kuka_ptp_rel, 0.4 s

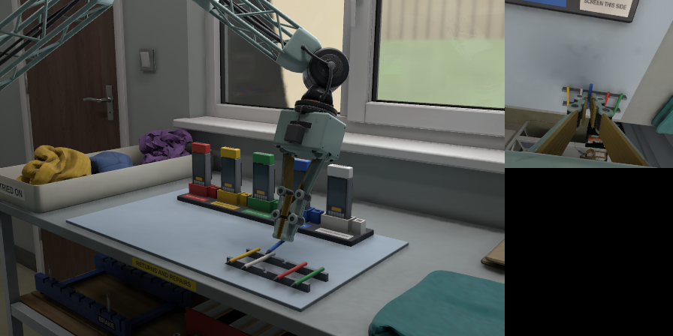R joints 56 50 75 -21 69 -46, 413 -785 79, -40 -1 -92, 1 -100 1, 6. Torso joints 19. Base. Camera -414 -1410 439, 74 64 -22, 65 -76 0

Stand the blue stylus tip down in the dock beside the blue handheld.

PTP_REL {A1 4.40, A2 -7.14, A3 10.98, A4 26.81, A5 -18.86, A6 -19.12}
GRIP(0.3)
